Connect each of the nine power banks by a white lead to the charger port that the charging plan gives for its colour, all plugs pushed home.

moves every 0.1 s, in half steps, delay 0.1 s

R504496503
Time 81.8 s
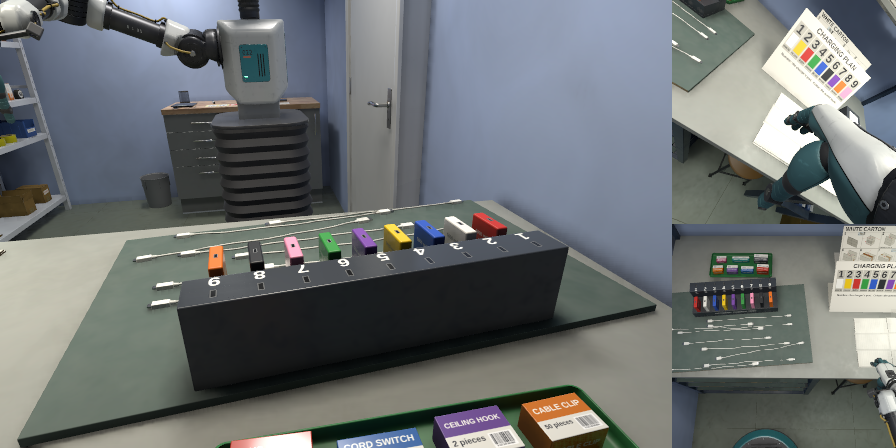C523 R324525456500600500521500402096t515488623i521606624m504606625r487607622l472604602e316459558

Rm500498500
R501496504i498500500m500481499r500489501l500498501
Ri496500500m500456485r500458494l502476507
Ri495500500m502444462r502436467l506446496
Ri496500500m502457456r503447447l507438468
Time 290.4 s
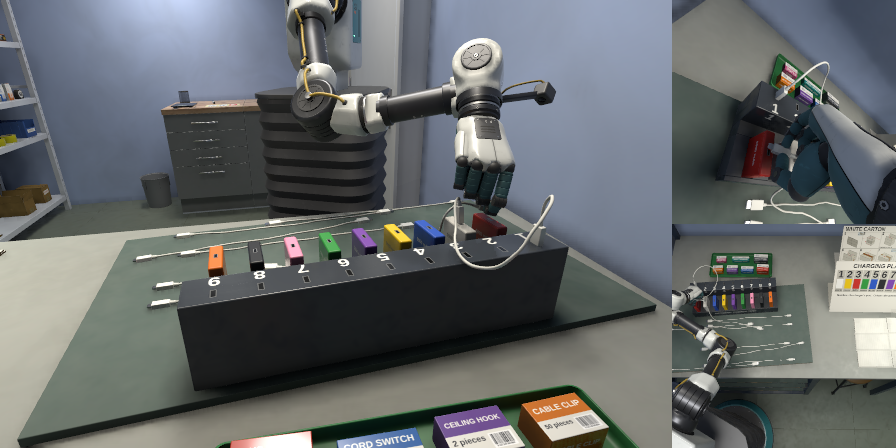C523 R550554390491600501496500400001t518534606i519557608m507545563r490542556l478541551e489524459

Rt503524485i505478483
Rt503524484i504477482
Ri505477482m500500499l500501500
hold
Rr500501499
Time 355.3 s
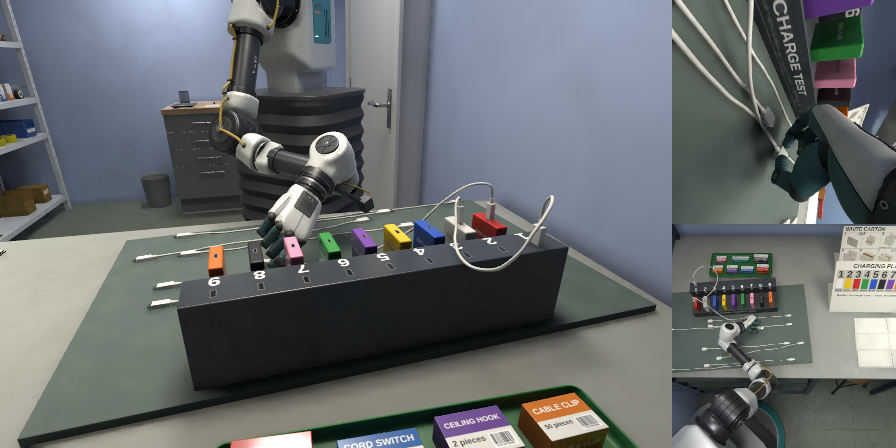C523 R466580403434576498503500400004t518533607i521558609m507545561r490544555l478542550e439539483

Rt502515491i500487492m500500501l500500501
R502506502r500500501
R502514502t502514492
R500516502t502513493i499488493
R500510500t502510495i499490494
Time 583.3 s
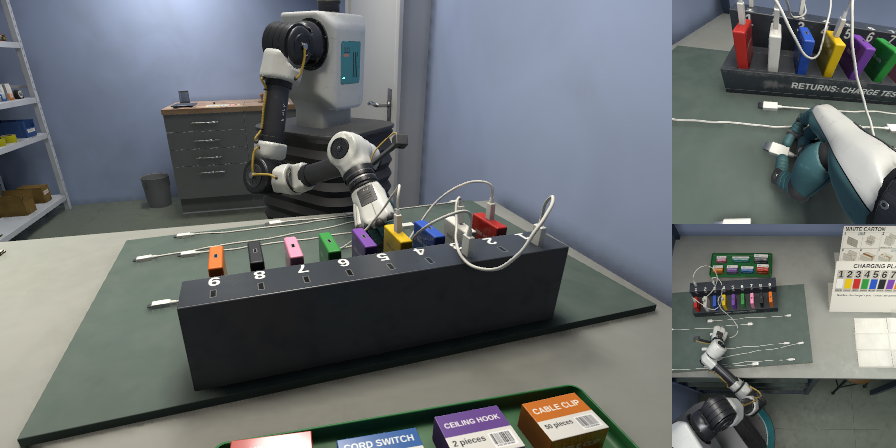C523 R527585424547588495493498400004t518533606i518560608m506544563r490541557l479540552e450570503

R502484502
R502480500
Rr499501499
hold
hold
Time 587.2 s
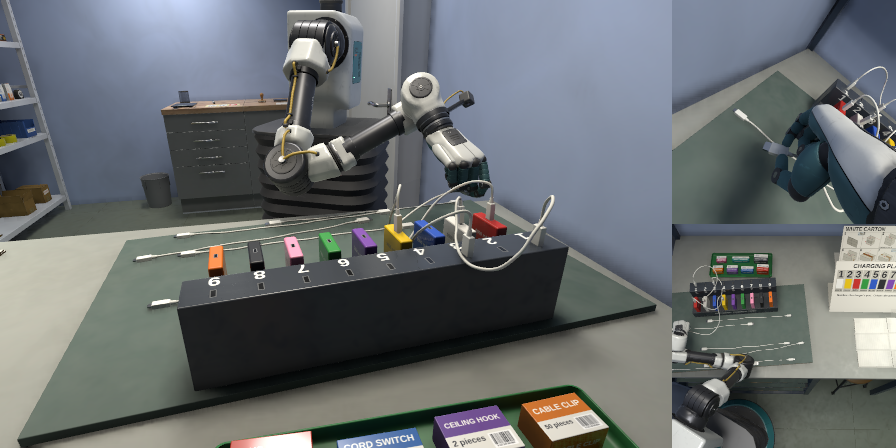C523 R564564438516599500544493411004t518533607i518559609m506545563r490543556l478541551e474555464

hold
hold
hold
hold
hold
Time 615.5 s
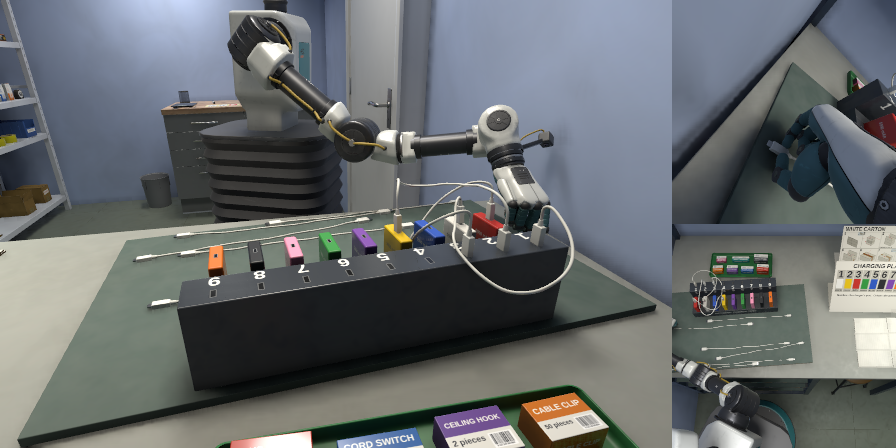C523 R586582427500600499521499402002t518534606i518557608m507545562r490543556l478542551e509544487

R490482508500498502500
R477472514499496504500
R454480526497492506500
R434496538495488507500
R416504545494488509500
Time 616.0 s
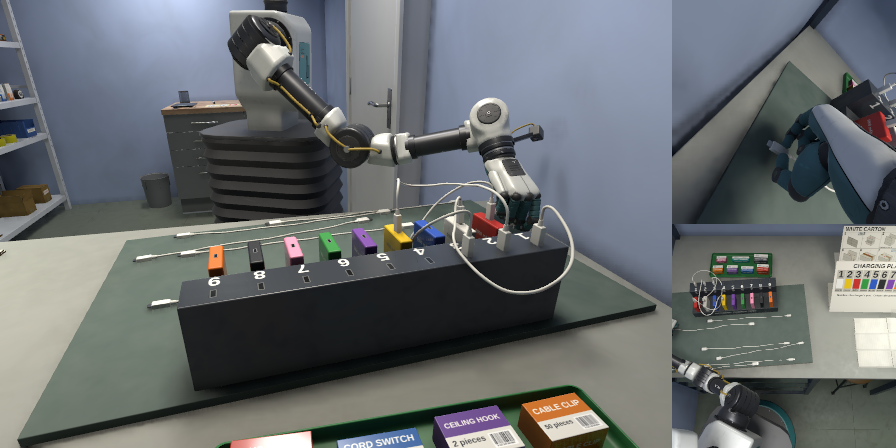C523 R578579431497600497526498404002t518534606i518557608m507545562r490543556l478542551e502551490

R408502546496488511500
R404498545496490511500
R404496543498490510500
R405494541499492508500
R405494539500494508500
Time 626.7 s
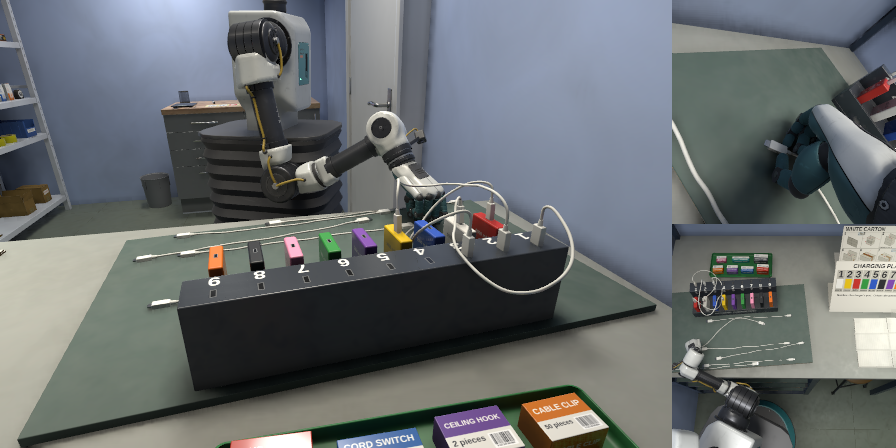C523 R543585451500600500567500425001t517535607i518559609m507543574r490540566l478539560e461572499

Rt501503497i501495497m500500497r500500497l501500498
Rt501506495i501494495l501500497
Ri501495497m500500497r500500497
Rt500507497i501493497m500500497r500500497l501500497
Rm500500497r500500497
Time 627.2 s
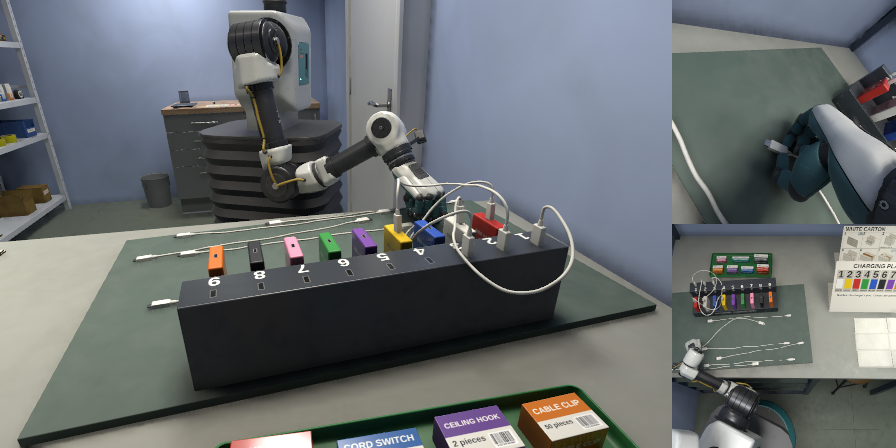C523 R543585451500600500567500425000t518535605i519557607m507543570r490540562l479539557e461572499

Rm500500497l501501497
Rt501507497m500500497r500500497
Rm500500497l500500498
Rm500500497r500501497l500500498
hold
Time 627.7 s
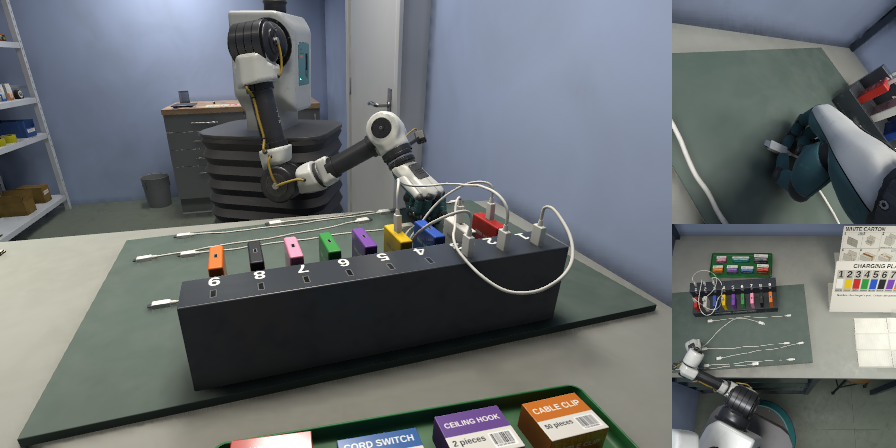C523 R543585451500600500567500425000t518535606i519557608m507543565r491540558l479539553e461572499

R500496502m500501498l500501499
R500492502
R500488502m500501498r499501499l500501499
R500482502
R500480502
hold
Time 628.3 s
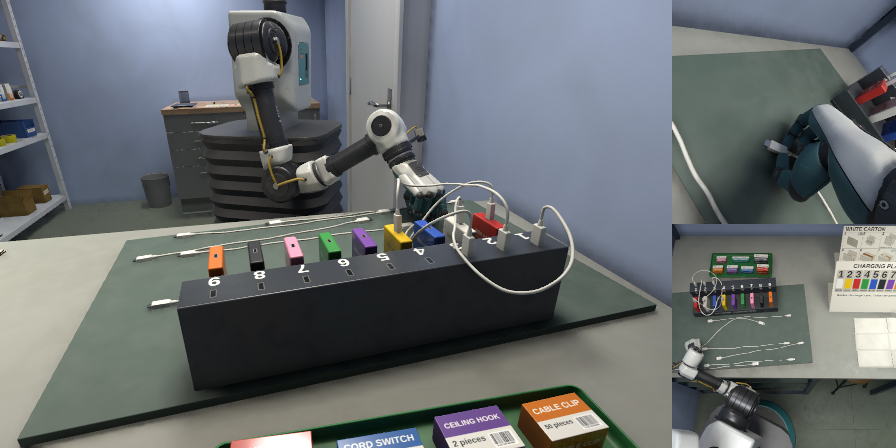C523 R543583451500600500567500425001t518535606i519557608m507545563r490541557l479541551e463572498

R500492502r500502499l500501499
hold
hold
hold
R498488502503502496500
R496480499505506493500
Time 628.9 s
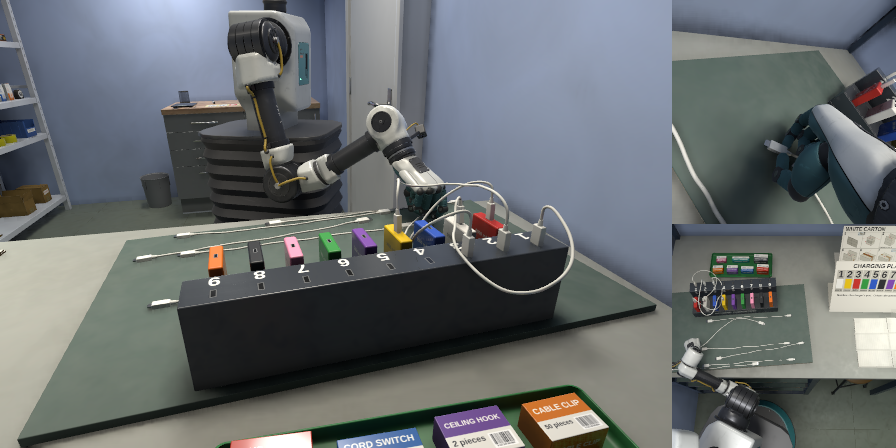C523 R543581451501600501566500425001t518535606i519557608m507545563r490543556l478542551e463572498

R493484497511512486500
R491492494514518480500
R487498492517522477500
R488500490517524475500
R487504492517522473500
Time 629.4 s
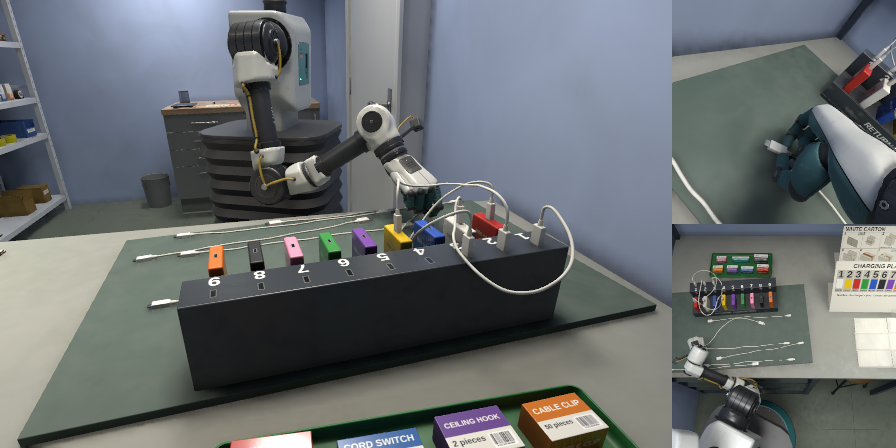C523 R542580450519598511554499416001t518535606i519557608m507545563r490543556l478542551e453571490

R489508492517520475500
R493512497511514484500
R496514499
R500514502
R502510502500500500500
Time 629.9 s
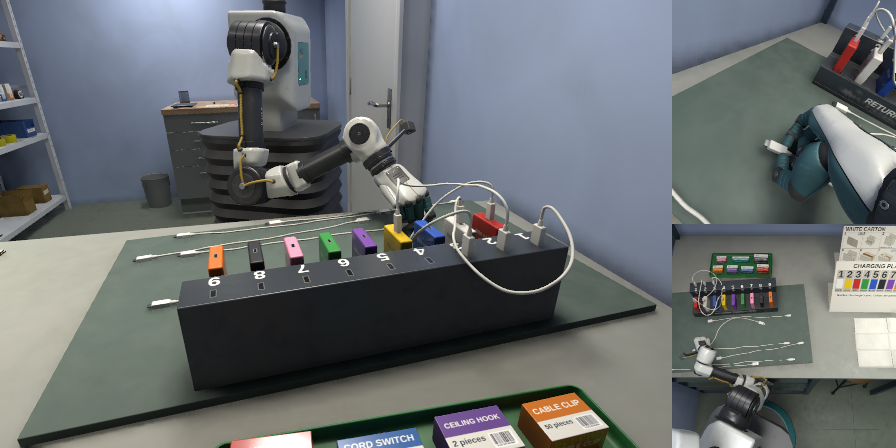C523 R540583449532593516545500411001t518535606i519557608m507545563r490543556l478542551e444571487

R502506502
R500502502
hold
hold
hold
R500498502503500494500
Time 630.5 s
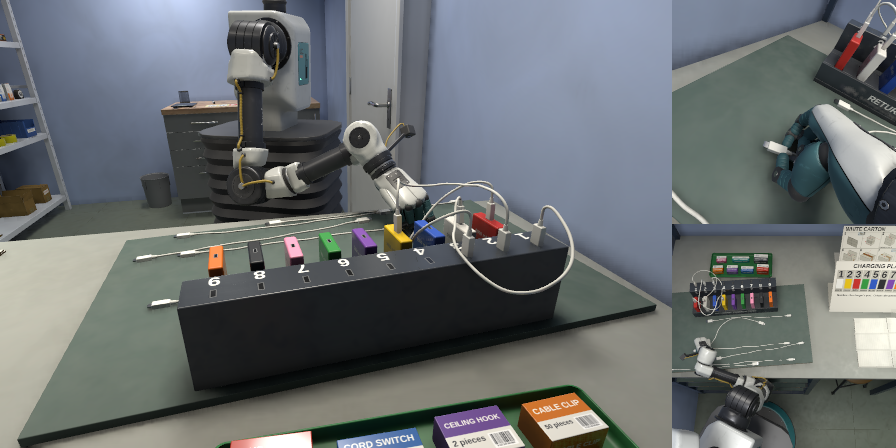C523 R540584449532593516545500411001t518535606i519557608m507545563r490543556l478542551e443571487

R500500502506500489500
R500500502507500487500
R500500502506500489500
hold
Rt500508497i501492496
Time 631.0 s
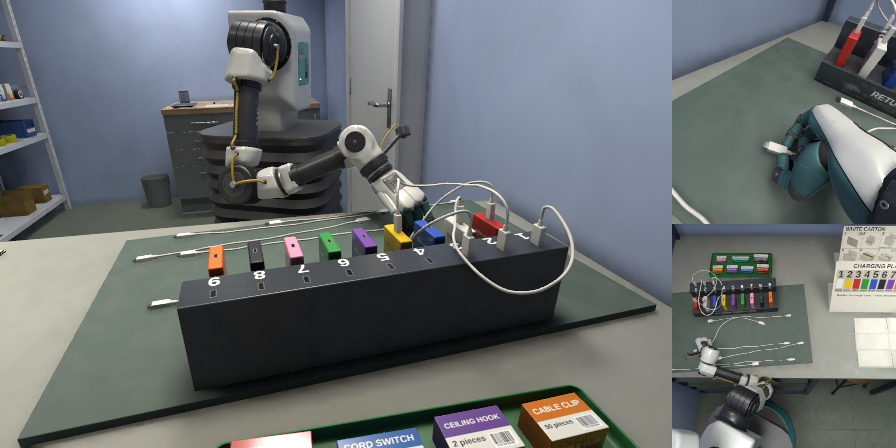C523 R541584449539590520545500411001t518535606i519557608m507545563r490543556l478542551e438569483

R500498502
hold
hold
hold
R502494502498500502500
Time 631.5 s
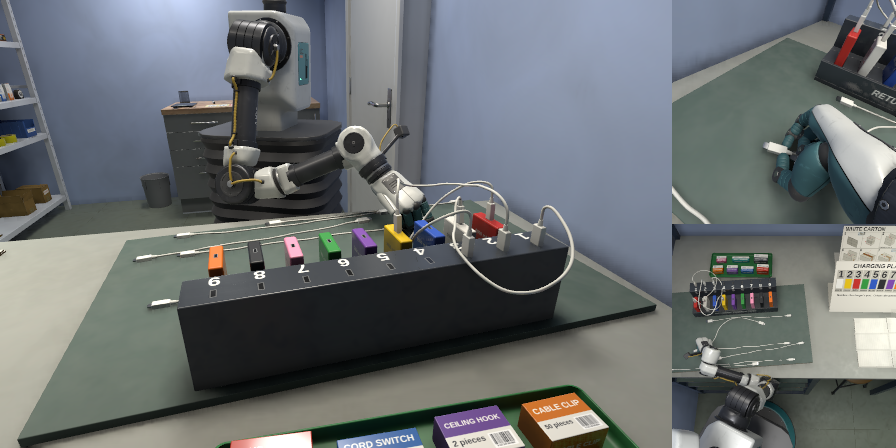C523 R541584449539590520545501411001t517535606i518557608m507545563r490543556l478542551e437569483

R500490502497500504500
R496490501497500504500
R492492499
R492498499
R496502499
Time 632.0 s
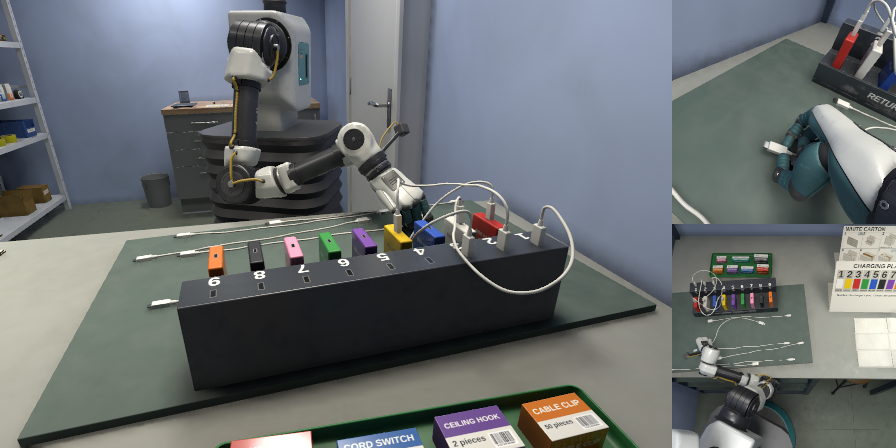C523 R539583448538591519545500411001t517535606i518557608m507545563r490543556l478542551e437569482

R500504502
R502504502
hold
hold
R500500502
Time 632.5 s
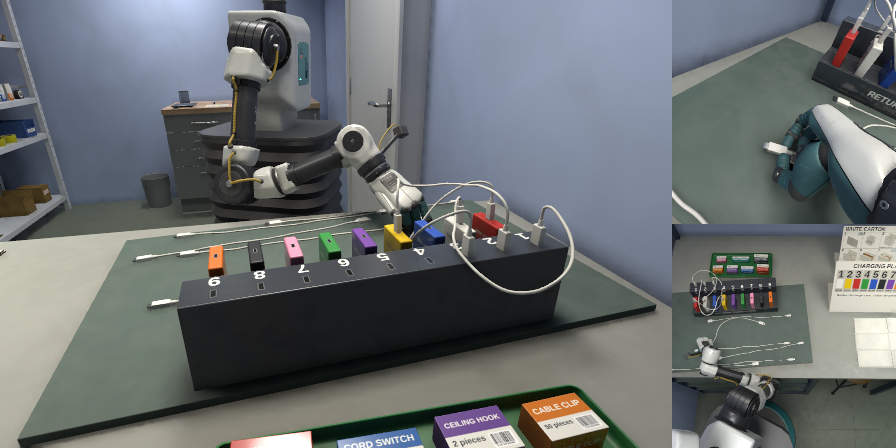C523 R539584448538591519545500411001t517535606i518557608m507545563r490543556l478542551e437569483

hold
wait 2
Rt501506497i501493497
Rt501505498i501494498
Ri501495498
Rt500504498
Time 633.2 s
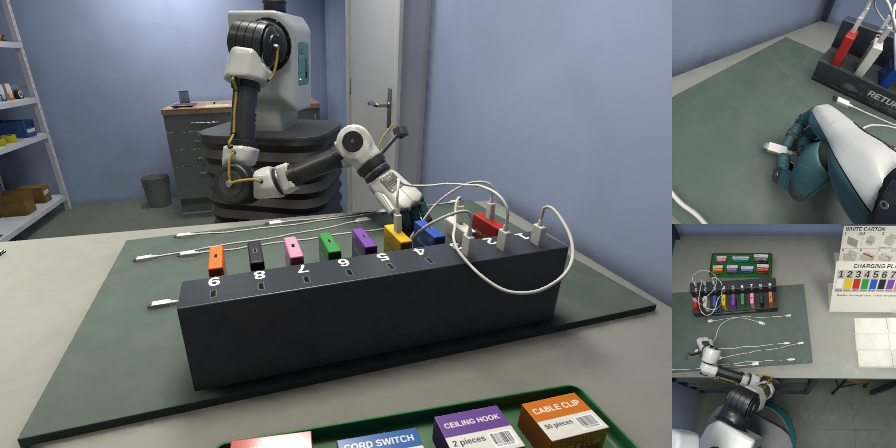C523 R539584448538591519545500411001t518535606i518557608m507545563r490543556l478542551e437569483

Rl500500501
Ri501496498m500500501r500500501
Rt500504499r500499501
Rm500500502r500499501l501500501
Rr500499501
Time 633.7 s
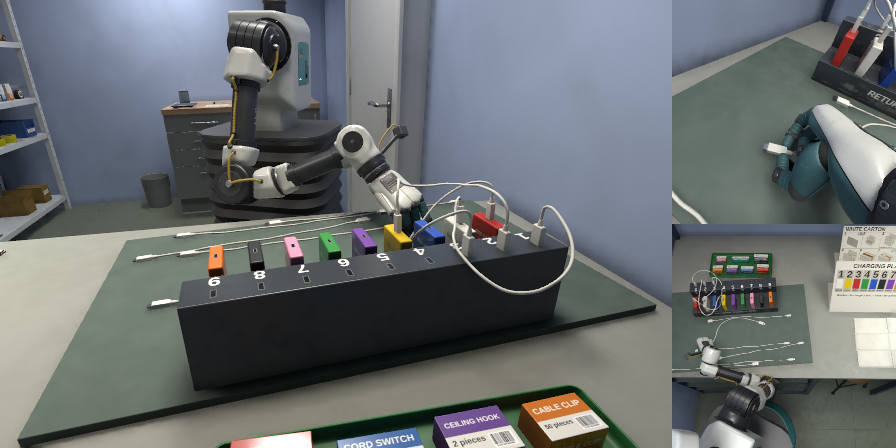C523 R539584448537591519545500411001t518534606i519557608m507545563r490543557l478542551e437569483

Rr500500501l501499501
Rm500500501
hold
Rt501507497i501494497m500500501r500500501l500500501
Rt501510495i501490495
Rt501512494i502489494m500500499r500500499l500501499
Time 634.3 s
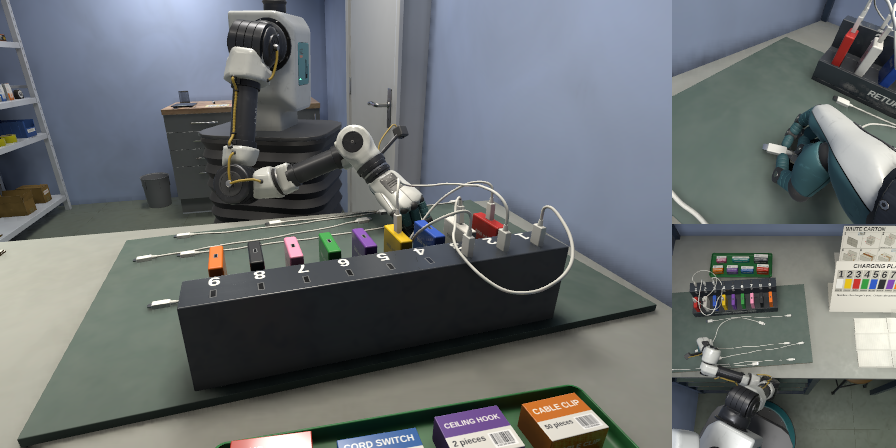C523 R539584448538591519545500411001t518535606i518557608m507545566r490542558l478541553e437569483

Rm500500498
Rr500501498
Rl500500499
hold
hold
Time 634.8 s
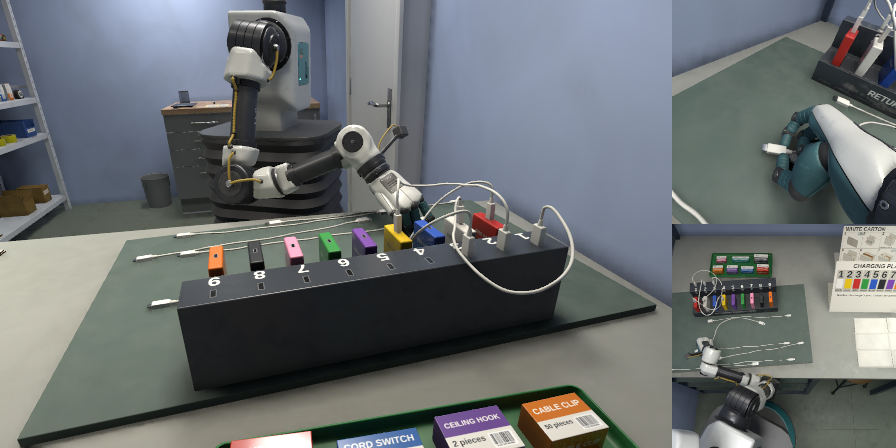C523 R539584448538591519545500411001t517535606i521557608m507545564r490543557l478542551e437569483

hold
hold
R502492502
R502488502t503517490i501484489
R502482502t504523485i502479484
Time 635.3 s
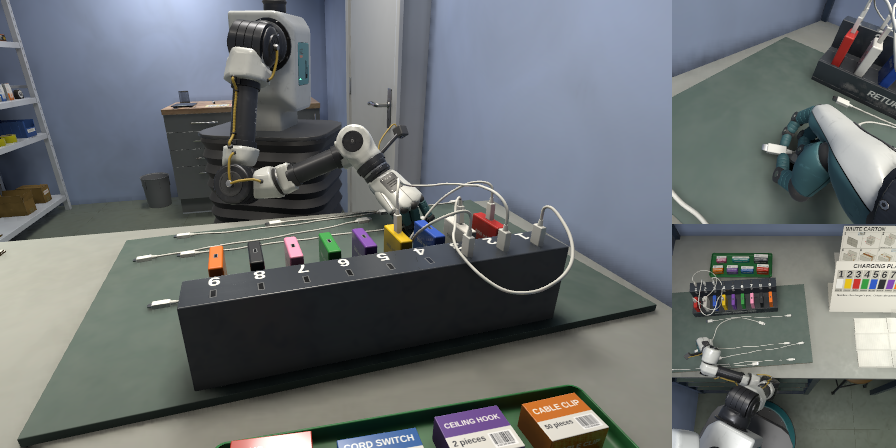C523 R539584448538591519545500411000t517535606i521556608m507545564r490543556l478541551e437569483

R500480502t504524485i503478484
Rm500501499
Ri505479485
R502496502t504523484
hold
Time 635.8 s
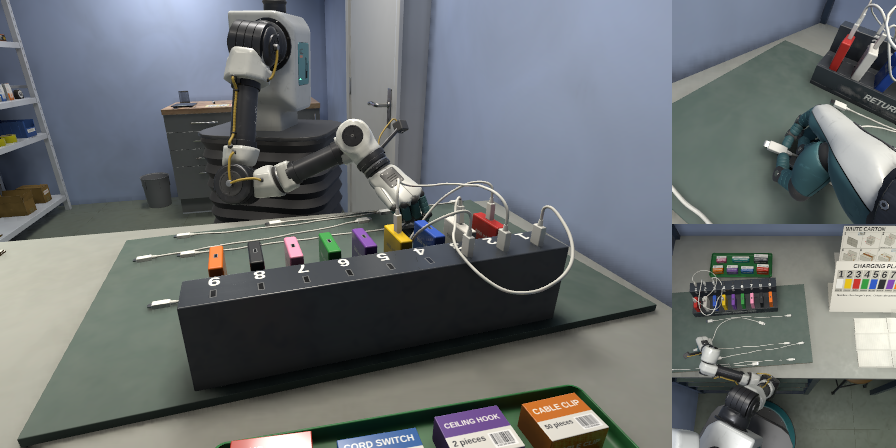C523 R539581448538591519545500411000t517535606i519556607m507545563r490543556l478541551e437568481

hold
hold
hold
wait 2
R491496494497496504500
R480494486496492509500
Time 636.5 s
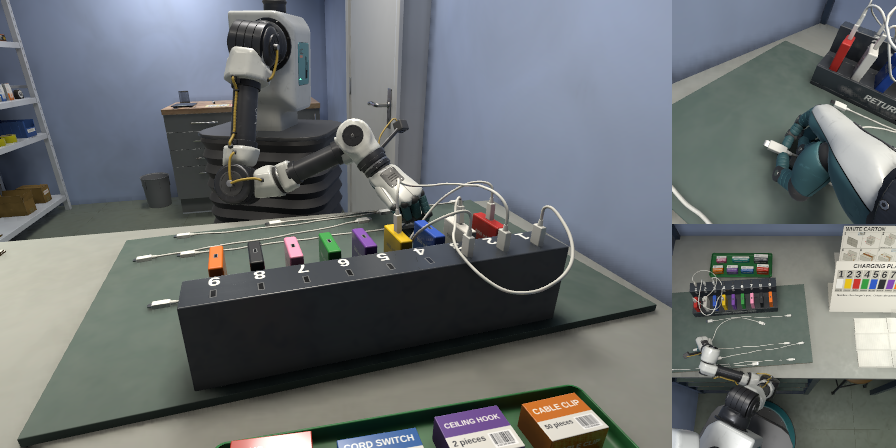C523 R539581448537591519545500411000t518536606i519556607m507545563r490543556l478541551e437568480

R470490478493490513500
R464490473493488517500
R462490473490486521500
R468490478488486522500
R493494495488490520500
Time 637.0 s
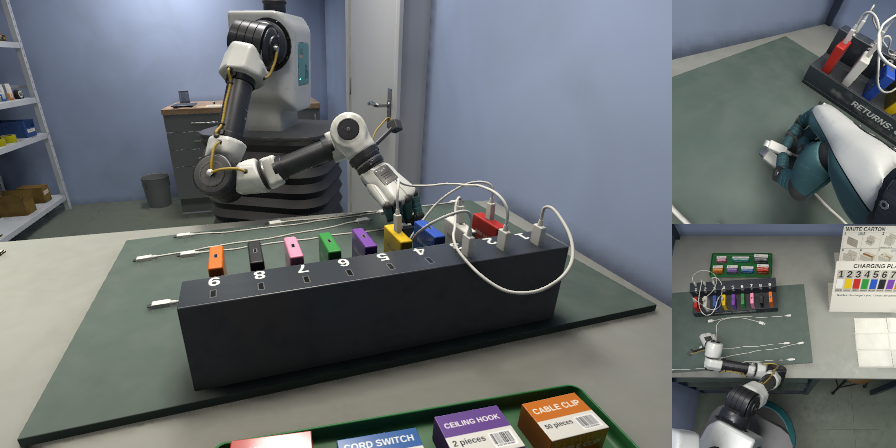C523 R530580442523596516554501416000t518536606i519556607m507545563r490543556l478541551e429558464

R520498514488494518500
R541502532488498518500
R548504539486500518500
R540508534489500516500
R528510526491500515500
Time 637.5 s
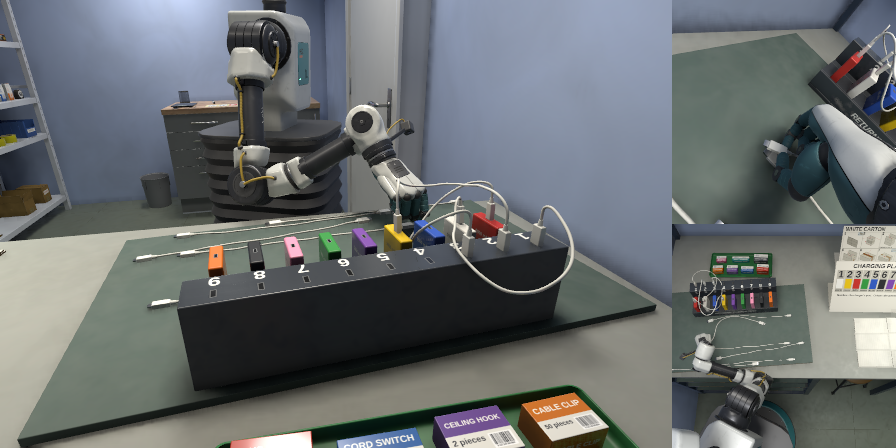C523 R536581446507600507557502418000t518536606i519556607m507545563r490543556l478541551e454571488

R512510512
R503510505
R498506500498500500500
R498504502
hold
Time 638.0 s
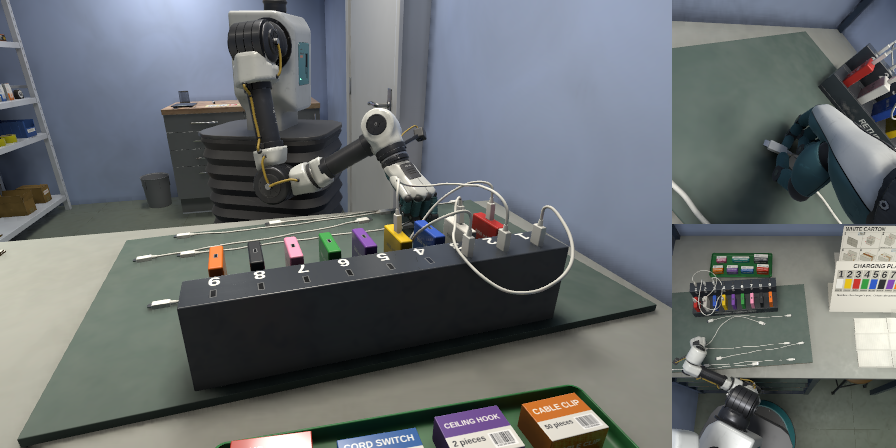C523 R538584448502600503557502418000t518536606i519556607m507545563r490543556l478541551e458572493

hold
hold
hold
hold
Rt502518489i504483489
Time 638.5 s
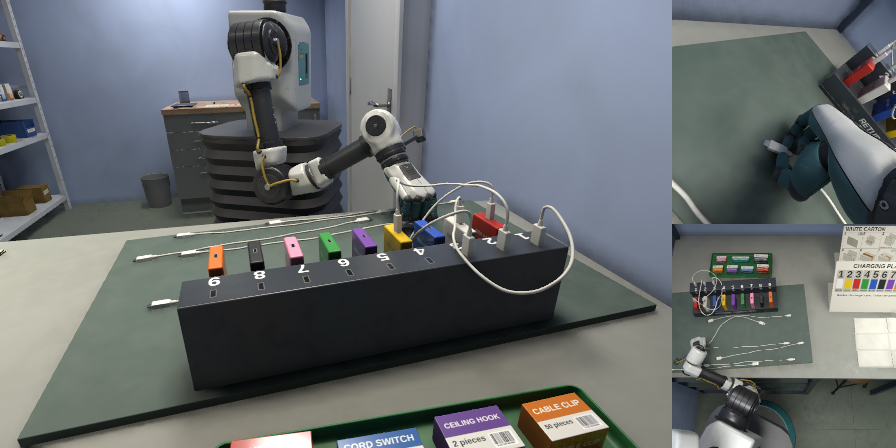C523 R538584448502600503557502418000t518536606i519556607m507545563r490543556l478541551e458572494

Rt500507497i501493497
Rt500499500i500501500
Rt500497501i499503500
Rt501495500i500504499
Rt500494501i499506499m500499505r500498504l500499501
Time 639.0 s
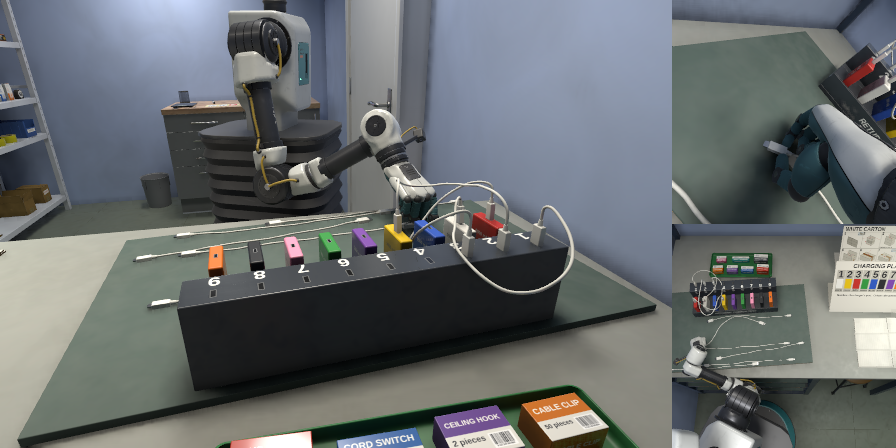C523 R538584448502600503557502418005t518533607i518559608m507545563r490543556l478541551e458572493

Rt500495500m500498507r500499504l501498505
Rt500500499m500498507r500498506l500499504
Rt500502499m499499507r500500504l500499503
Rl500500502
Rr500500502
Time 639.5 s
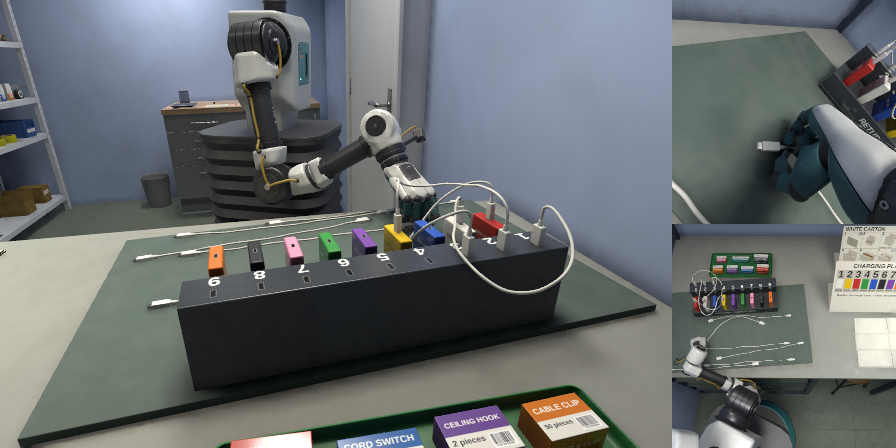C523 R538584448502600503557502418008t518530606i518564607m506543573r490541563l478540556e458572493

Rr500500502l501500502
Ri500499500
Rr500499501l500500502
R500486502500498500500r500499501l500500502
R502470502500492500500
R508456501500482500500
R511452504498470502500
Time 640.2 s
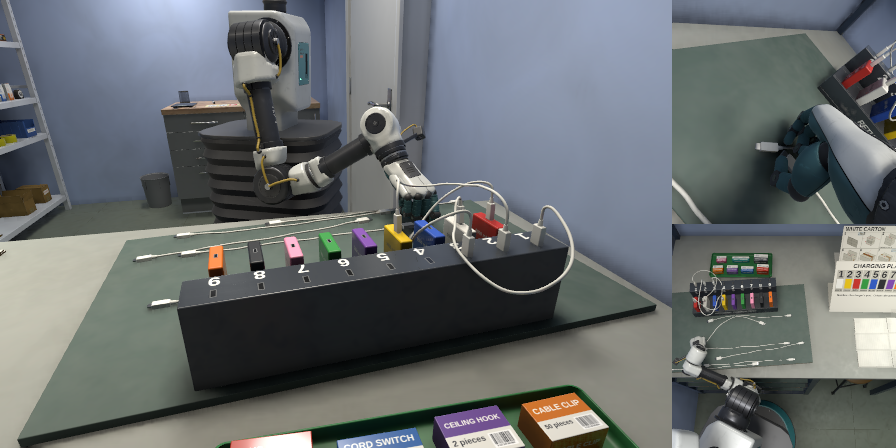C523 R539581448502600503560502420008t518531606i518564607m506543573r490540565l478539559e459571491

R511456504496462501500
R511460506496460501500
R509466508496466499500m500501501
R507474507498476500500
R503482507498484500500
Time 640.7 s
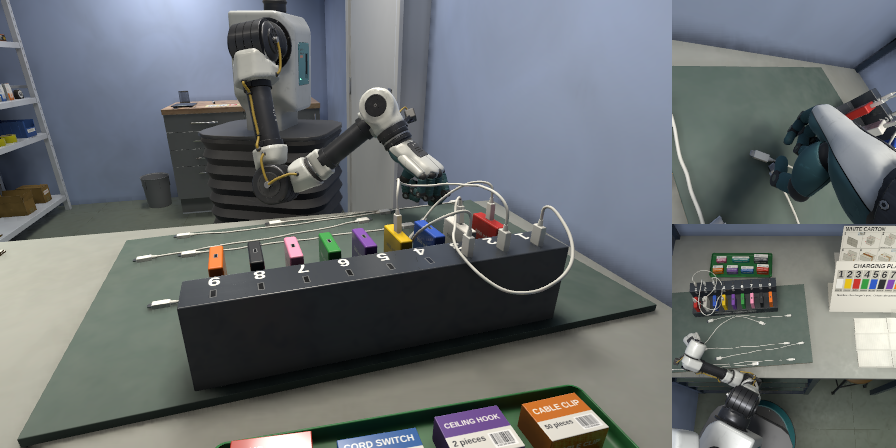C523 R541571448500600500581500441008t518531606i518564607m506543574r490540566l478539559e459568482

hold
hold
R500496502
hold
R500498502
R500510502505498497500
